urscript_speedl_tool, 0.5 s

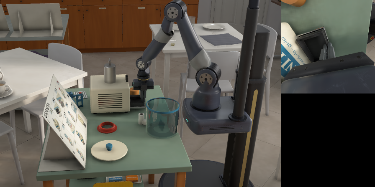R 26 921 1873, 0 100 -1, 99 0 12, 3. Base. Camera 951, 1 43 90, 100 -1 0

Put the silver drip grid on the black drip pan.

speedl(in_tool([0.001, 0.000, 0.000, 0.00, -0.01, 0.00]), a=5)
rq_move(213)
set_base([0.000, 0.000, 0.000])
